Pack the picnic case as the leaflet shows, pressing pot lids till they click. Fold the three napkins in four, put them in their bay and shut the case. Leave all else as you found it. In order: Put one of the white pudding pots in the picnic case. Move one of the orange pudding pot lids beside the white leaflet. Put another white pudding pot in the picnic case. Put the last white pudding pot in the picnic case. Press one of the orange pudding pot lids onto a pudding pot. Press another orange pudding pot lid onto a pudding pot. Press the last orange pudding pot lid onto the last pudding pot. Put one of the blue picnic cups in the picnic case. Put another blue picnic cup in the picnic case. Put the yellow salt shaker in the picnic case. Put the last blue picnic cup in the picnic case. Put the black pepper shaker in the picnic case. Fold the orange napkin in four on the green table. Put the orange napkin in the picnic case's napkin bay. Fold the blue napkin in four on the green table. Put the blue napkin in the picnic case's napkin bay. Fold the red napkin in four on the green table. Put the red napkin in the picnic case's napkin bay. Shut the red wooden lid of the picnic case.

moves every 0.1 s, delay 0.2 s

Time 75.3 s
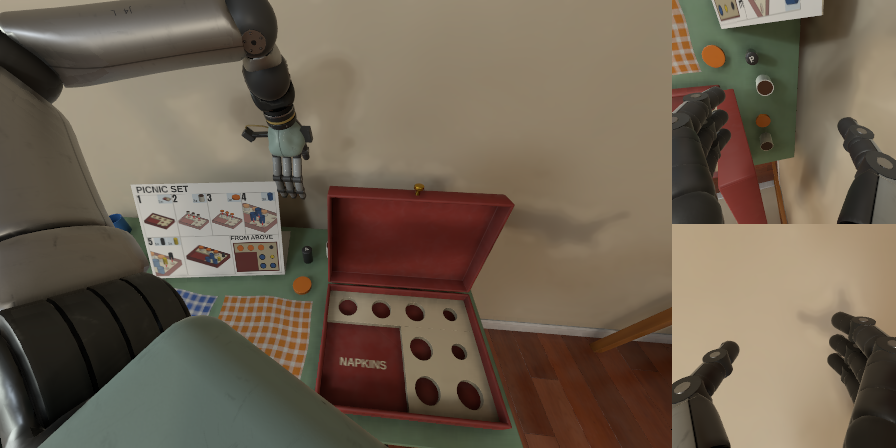C546 R729618321543526587459591493089t500445645i523553647m500553647r477553647e628566244 L479585375511597522517476596110t500564645i523437647m500437647r477437647e406517324 E532546

hold
hold
R498498498
R498497497
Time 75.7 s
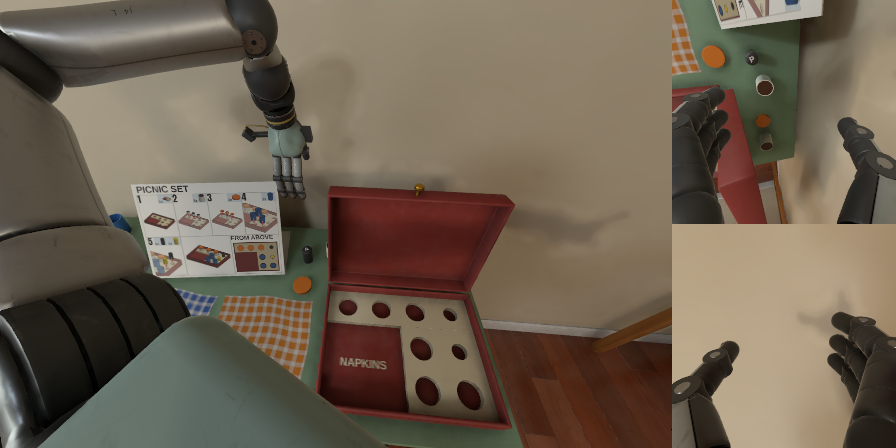C546 R729618320543526586460591493089t500445645i523553647m500553647r477553647e628566244 L479585375511597522517476596110t500564645i523437647m500437647r477437647e406517324 E532546

hold
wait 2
R498499498
R500499497
R502498495500501499500
